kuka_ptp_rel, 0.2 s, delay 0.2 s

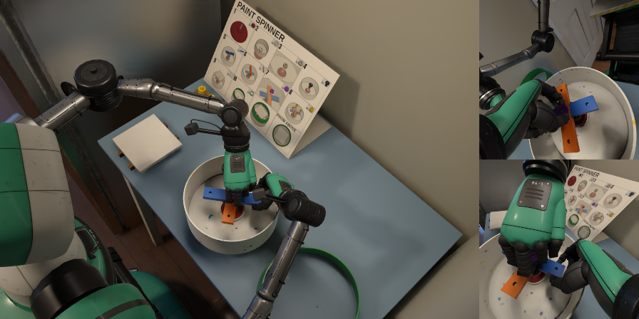R joints 38 23 -17 96 70 -91 -5, 490 -90 118, -33 33 -88, 70 71 0, 14, tips 16 25 124, 15 64 125, 7 45 63, -10 43 56, -22 42 50. L joints 93 20 -88 78 121 -77 -70, 446 -47 140, 1 2 -100, 57 82 2, 19, tips 19 -29 124, 23 -63 125, 6 -63 125, -9 -40 62, -21 -39 56. Torso joints 279. Base. Camera 131 -439 1096, 35 40 -85, 77 -64 1

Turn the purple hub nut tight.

R: PTP_REL {A1 0.14, A2 -0.05, A3 -0.06, A4 0.02, A5 -0.05, A6 -0.06, A7 0.13}
R: GRIP(0.6)
R: SET_thumb({thumb_x -0.9, thumb_y -0.1, thumb_z 0.1})
L: PTP_REL {A1 0.95, A2 -7.96, A3 -1.29, A4 -9.78, A5 -1.83, A6 -11.84, A7 -18.43}
L: GRIP(0.0)
L: SET_thumb({thumb_x -1.4, thumb_y -4.6, thumb_z -3.3})
L: SET_index({index_x -0.1, index_y 2.7, index_z -1.4})
L: SET_middle({middle_x -0.2, middle_y 1.2, middle_z -0.3})
L: SET_ring({ring_x 0.0, ring_y 0.0, ring_z -1.2})
L: SET_little({little_x -0.6, little_y 0.1, little_z -1.2})
